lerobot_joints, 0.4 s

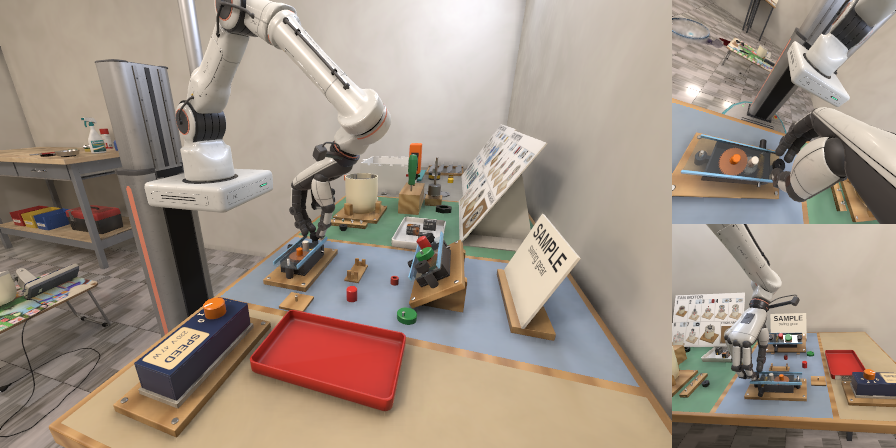R joints 19 40 91 -30 104 150, 492 -161 71, 0 1 -100, -92 39 0, 22, tips 22 48 175, 33 93 177, 9 91 177, -14 57 91, -30 56 83. Torso joints 559. Base. Camera 774 -805 340, -31 89 -34, 95 32 -3
{"j1.pos": 19.1, "j2.pos": 40.3, "j3.pos": 90.7, "j4.pos": -29.9, "j5.pos": 103.6, "j6.pos": 150.1, "grip.pos": 16, "thumb_x.pos": 22.5, "thumb_y.pos": 48.3, "thumb_z.pos": 174.8, "index_x.pos": 32.6, "index_y.pos": 92.8, "index_z.pos": 177.1, "middle_x.pos": 8.8, "middle_y.pos": 91.4, "middle_z.pos": 176.7, "ring_x.pos": -14.1, "ring_y.pos": 57.3, "ring_z.pos": 91.4, "little_x.pos": -30.3, "little_y.pos": 55.9, "little_z.pos": 83.0, "t1.pos": 559.0, "forward.pos": 0.0, "left.pos": 0.0, "turn_left.pos": 0.0}

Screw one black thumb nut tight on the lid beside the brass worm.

{"j1.pos": 8.9, "j2.pos": 34.6, "j3.pos": 100.7, "j4.pos": -47.6, "j5.pos": 92.5, "j6.pos": 128.7, "grip.pos": 18, "thumb_x.pos": 20.5, "thumb_y.pos": 37.4, "thumb_z.pos": 177.4, "index_x.pos": 33.9, "index_y.pos": 92.4, "index_z.pos": 178.6, "middle_x.pos": 9.2, "middle_y.pos": 91.9, "middle_z.pos": 178.3, "ring_x.pos": -13.9, "ring_y.pos": 57.0, "ring_z.pos": 93.2, "little_x.pos": -30.2, "little_y.pos": 56.3, "little_z.pos": 82.4, "t1.pos": 559.0, "forward.pos": -0.1, "left.pos": 0.0, "turn_left.pos": 0.0}
